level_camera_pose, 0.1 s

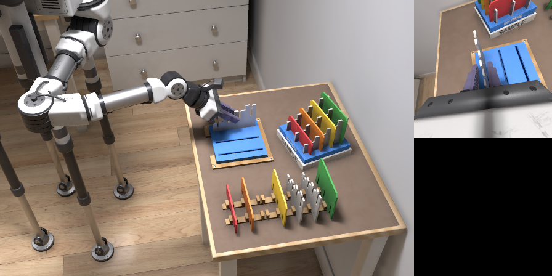R 47 1011 1070, 75 66 12, 15 0 -99, 20. Base. Camera 1881, -2 72 70, 100 3 0
R512753517575566512515500401020 B500500500

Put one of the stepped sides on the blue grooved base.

R512753517575566512515500401028
